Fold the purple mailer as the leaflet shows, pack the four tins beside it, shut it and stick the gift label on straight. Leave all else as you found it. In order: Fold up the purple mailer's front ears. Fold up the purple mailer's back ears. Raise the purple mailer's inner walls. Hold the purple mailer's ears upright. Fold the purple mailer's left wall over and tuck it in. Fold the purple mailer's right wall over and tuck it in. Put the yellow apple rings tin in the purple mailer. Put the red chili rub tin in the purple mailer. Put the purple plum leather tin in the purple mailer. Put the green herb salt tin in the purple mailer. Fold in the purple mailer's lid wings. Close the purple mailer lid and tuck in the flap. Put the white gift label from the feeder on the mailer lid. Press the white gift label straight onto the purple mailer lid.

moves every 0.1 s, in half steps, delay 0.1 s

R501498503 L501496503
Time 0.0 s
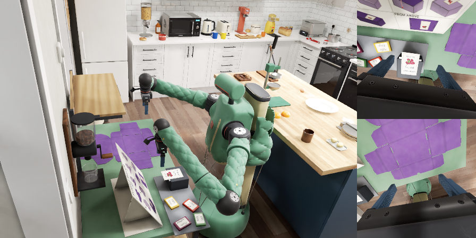C530 R461731670500600500478500597110e463730784 L493750563500600500478500597110e579749489

R501496503 L501494503
R503490504e498500495 L501490503e494498503
R504484502e497492496 L504484502e495490502
R504476502e497484496 L504474502e495482502
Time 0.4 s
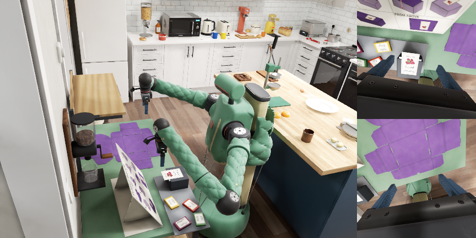C530 R461730671500600500477500597110e463730783 L493749563500600500478500597110e579748489

R502468501e497478496 L503468504e495474502
R501464503e497476496 L501464503e491474504
R501456503e497466494 L501456503e492466502
R501452503e497460496 L501450503e492458502
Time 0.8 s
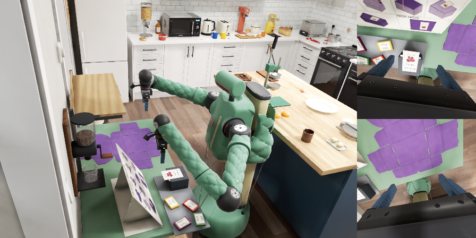C530 R461725670500600500477500597110e463724783 L493744563500600500478500597110e579743489

R503444504e498456495 L504442502e491454504
R503450504e497464494 L504450502e489464503
R502450501e497464494 L501450503e489462503
R502456501e497464494 L501454503e492462502
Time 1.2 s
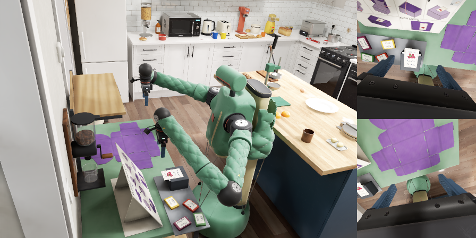C530 R461714671500600500477500597110e463715783 L493733563500600500478500597110e579733489

R503454504e497462496 L503452504e492460502
R503450504e497460496 L503450504e492458502
R503448504e498458495 L501448503e491456504
R504458502e498466495 L503458504e494466503
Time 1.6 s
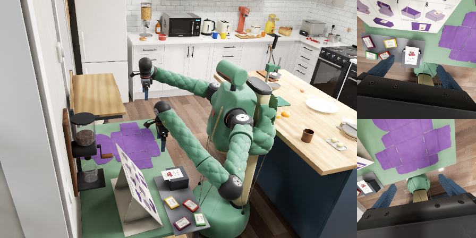C530 R461704670500600500477500597110e463705783 L493723563500600500478500597110e578724489

R501464503e497474494 L503464504e492472502
R501462503e497470494 L501462503e492468502
R501460503e497466496 L501458503e492464502
R504456502e497462496 L504454502e494464503
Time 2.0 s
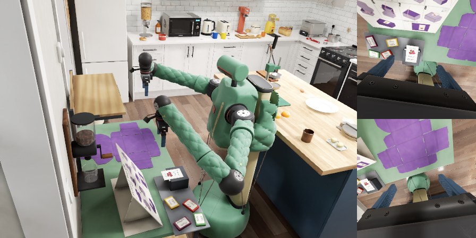C530 R461696670500600500477500597110e463698783 L493715563500600500478500597110e578716489

R504452502e497462494 L504452502e492460502
R503454504e497464494 L503452504e492460502
R503454504e497464494 L501452503e492460502
R501450503e497460494 L501448503e489458503
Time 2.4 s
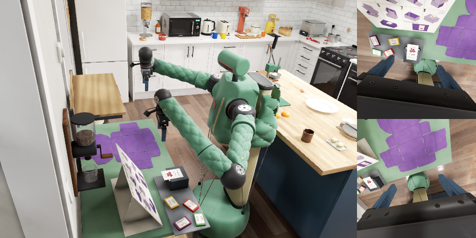C530 R461687670500600500477500597110e463689783 L493706563500600500478500597110e579707489

R501448503e497456494 L501446503e492456502
R503450504e498458495 L503450504e494458503
R503454504e498464495 L503454504e494462503
R504462502e497472494 L503462504e492470502
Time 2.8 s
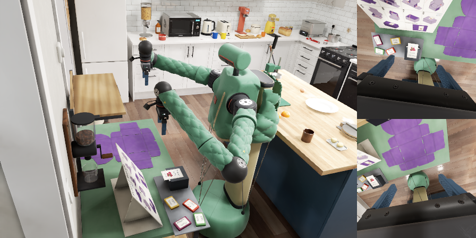C530 R461678670500600500477500597110e463679783 L493697563500600500478500597110e579697489

R502460501e497468494 L501458503e489468503
R501458503e497466494 L501456503e491466504
R503452504e497462494 L503452504e492460502
R503450504e497460494 L503450504e492456502
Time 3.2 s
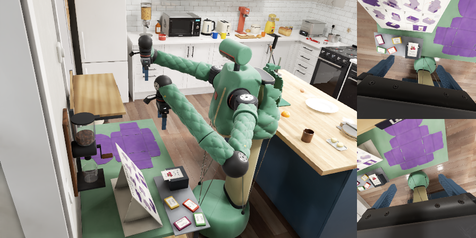C530 R461670670500600500477500597110e463671783 L493688563500600500478500597110e578690489

R503450504e497458496 L504450502e493458505
R503452504e497462496 L504452502e491460504
R503454504e497464494 L503454504e492460502
R503452504e497462494 L501450503e489458503
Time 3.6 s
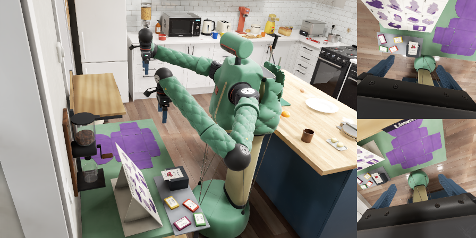C530 R461660670500600500477500597110e463661783 L493679562500600500478500597110e579680489

R501450503e497458494 L501448503e489456503
R503448504e497456494 L503446504e489456503
R504450502e497460494 L504448505e489456503
R504452502e497462494 L503450504e489458503
